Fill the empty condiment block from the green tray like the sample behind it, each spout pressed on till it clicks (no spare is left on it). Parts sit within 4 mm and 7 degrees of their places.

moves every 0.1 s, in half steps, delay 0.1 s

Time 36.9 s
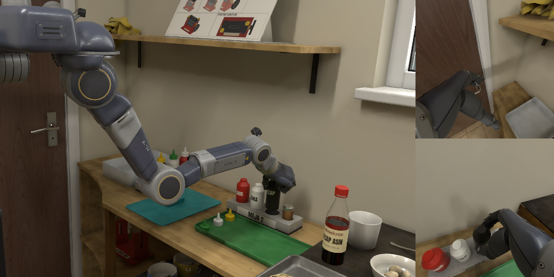C515 R561619563491582556599501515039t515518624i523573626m506572625r490542556l478542551e476590484 L376535643537588530563500422096t515512623i521394624m504394625r487393622l472396602e305520584

R501504499501500499500
R499500499
hold
hold
R499502499499500499500
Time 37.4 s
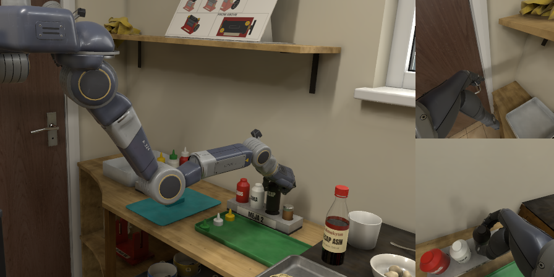C515 R561620563491582557599500515039t515518624i523573626m506572625r490542556l478542551e476590484 L376535643537588530563500422096t515512623i521394624m504394625r487393622l472396602e305520584

R497508497
R497516497
R500522497
R500528497
R500530497
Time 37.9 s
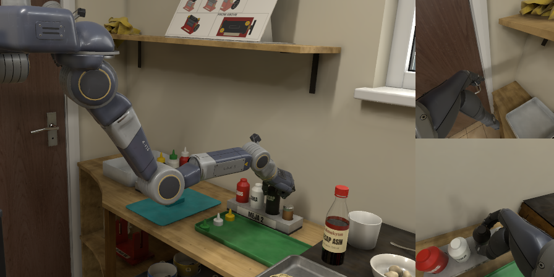C515 R561625563492582556599500515039t515518624i523573626m506572625r490542556l478542551e475590484 L376535643537588530563500422096t515512623i521394624m504394625r487393622l472396602e305520584

R497526497
R497516497
hold
hold
R500500497t501511499i500494499m500495499r500501500
R500502497t500504500i500498500m500498500
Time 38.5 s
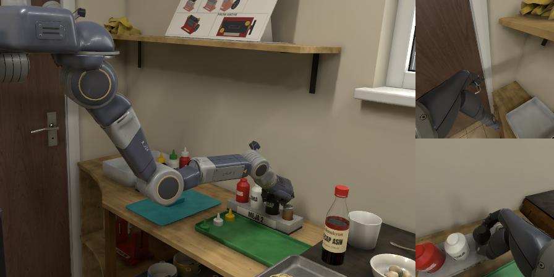C515 R561630563492582556599500514040t515518624i524573626m506572626r490542556l478542551e475591484 L376535643537588530563500422096t515512623i521394624m504394625r487393622l472396602e305520584

Rt500499500i500501500m500501500r500499500
R500500497t500498500i500502500m500502500r500499500
R499498499t500497500i500503500m500503500
R499492499t500496500i500504500m500504500
R499476496t500491500i500511500m500511500r500499504l501498502
R496456496t500494500l500499503
R483432494500506500500r500499507l501498506
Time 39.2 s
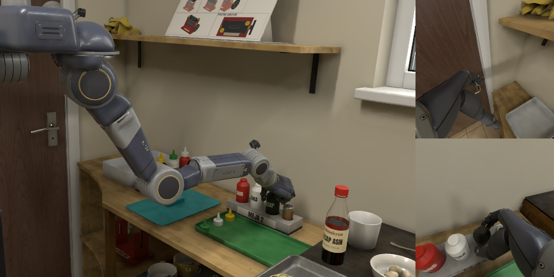C515 R561627563492582556599500515057t515510625i524582626m506581626r490541558l479541552e475591484 L376535643537588530563500422096t515512623i521394624m504394625r487393622l472396602e305520584

R464420490500510500500l500499504
R436434481500512500500r500500504l500500503
R415458476500514500500r500500502l500500502
R420480476500512500500r500500502
R440492482501508501500
